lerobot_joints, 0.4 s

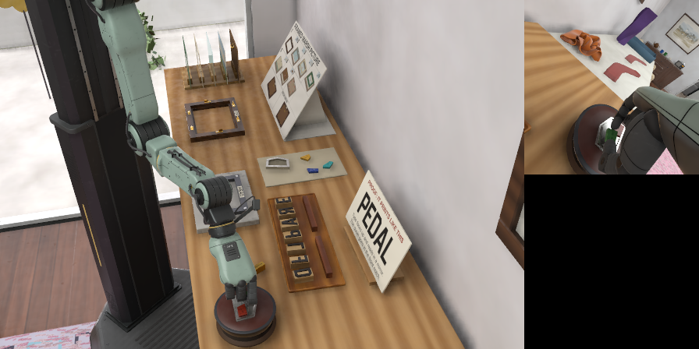R joints 14 1 98 -11 -64 18, 583 -141 920, 0 0 -100, 86 -51 0, 11, tips 22 35 129, 24 76 131, 8 54 76, -14 52 67. Torso joints 825. Base. Camera 1246 -785 1979, -54 59 -60, 76 65 -4
{"j1.pos": 14.3, "j2.pos": 1.1, "j3.pos": 98.5, "j4.pos": -10.5, "j5.pos": -63.8, "j6.pos": 17.7, "grip.pos": 10, "thumb_x.pos": 22.1, "thumb_y.pos": 34.6, "thumb_z.pos": 129.0, "index_x.pos": 23.7, "index_y.pos": 76.3, "index_z.pos": 130.7, "middle_x.pos": 8.1, "middle_y.pos": 53.8, "middle_z.pos": 75.7, "ring_x.pos": -14.2, "ring_y.pos": 51.9, "ring_z.pos": 67.3, "t1.pos": 824.8, "forward.pos": 0.0, "left.pos": 0.0, "turn_left.pos": 0.0}

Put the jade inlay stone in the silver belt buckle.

{"j1.pos": 14.5, "j2.pos": 1.0, "j3.pos": 97.5, "j4.pos": -10.4, "j5.pos": -62.3, "j6.pos": 17.8, "grip.pos": 0, "thumb_x.pos": 23.2, "thumb_y.pos": 41.0, "thumb_z.pos": 126.3, "index_x.pos": 24.2, "index_y.pos": 71.1, "index_z.pos": 128.6, "middle_x.pos": 8.1, "middle_y.pos": 53.8, "middle_z.pos": 75.7, "ring_x.pos": -13.8, "ring_y.pos": 51.3, "ring_z.pos": 67.5, "t1.pos": 824.8, "forward.pos": 0.2, "left.pos": 0.0, "turn_left.pos": 0.0}
